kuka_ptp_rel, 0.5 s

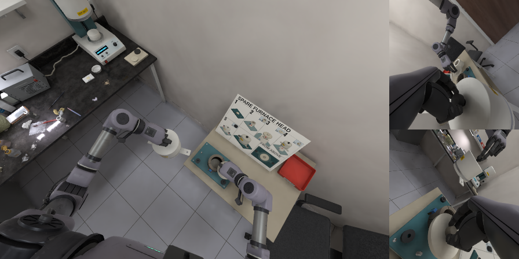R joints -17 5 99 -138 59 90, 349 -114 955, 28 -7 -96, 29 96 1, 16, tips 15 29 124, 22 59 126, 5 62 125, -11 40 60, -27 38 55. L joints -4 33 98 -101 85 76, 371 226 1087, 27 -18 -95, 22 97 -12, 23, tips 15 -28 124, 22 -66 126, 5 -65 125, -12 -43 55, -28 -40 51. Torso joints 694. Base. Camera 213 18 1781, 34 11 -93, 31 -95 0

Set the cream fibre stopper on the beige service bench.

R: PTP_REL {A1 -9.50, A2 18.03, A3 0.50, A4 20.39, A5 -9.26, A6 -5.01}
R: GRIP(1.2)
R: SET_thumb({thumb_x 0.0, thumb_y 1.0, thumb_z -1.0})
R: SET_index({index_x 0.0, index_y -1.2, index_z -0.9})
R: SET_middle({middle_x 0.0, middle_y -1.2, middle_z -1.0})
R: SET_ring({ring_x 0.0, ring_y 1.0, ring_z -1.4})
R: SET_little({little_x -0.1, little_y 1.2, little_z -2.9})
L: GRIP(8.1)
